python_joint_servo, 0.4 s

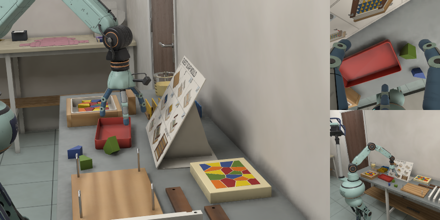R joints 36 38 89 7 48 114, 455 -320 114, 3 2 -100, -90 -43 -4, 140, tips 0 -78 147, 68 39 147, -68 39 147. Torso joints 308. Base. Camera 209 -2023 586, 21 94 -26, 97 -23 -3
arm.servo_j([0.622, 0.663, 1.561, 0.123, 0.831, 1.990])
arm.gripper.move(0.140)
arm.move_thumb(0.000, -0.078, 0.147)
arm.move_index(0.068, 0.039, 0.147)
arm.move_middle(-0.068, 0.039, 0.147)
torso.move(0.308)
base.move(0.000, 0.000, 0.000)

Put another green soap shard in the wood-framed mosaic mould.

arm.servo_j([0.634, 0.668, 1.557, 0.128, 0.840, 1.999])
arm.gripper.move(0.109)
arm.move_thumb(0.000, -0.064, 0.147)
arm.move_index(0.052, 0.030, 0.147)
arm.move_middle(-0.052, 0.030, 0.147)
